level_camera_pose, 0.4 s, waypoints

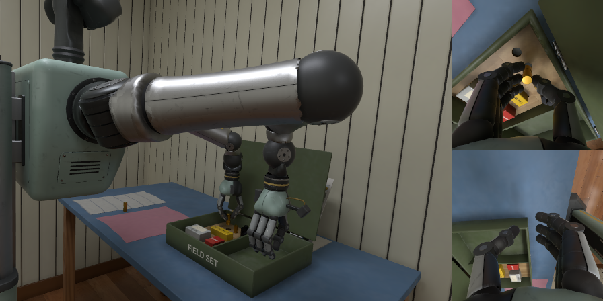R 130 303 684, 0 100 1, -71 1 -70, 28, tips 0 -24 145, 23 22 146, 0 22 146, -23 22 147. L 39 383 1139, 0 100 0, 100 0 8, 14, tips 0 16 145, 23 -14 147, 0 -16 147, -23 -13 147. Base. Camera 1266, 1 11 99, 100 -7 0
R533576421500600501429501430028t500500500i500500500m500500500r500500500 L510596535500600500600500508014t500500500i500500500m500500500r500500500 B500500500

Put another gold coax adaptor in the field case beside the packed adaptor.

R533576421500600501429501430029 L510599534500600498600500508010t500499500i500501500m500503499
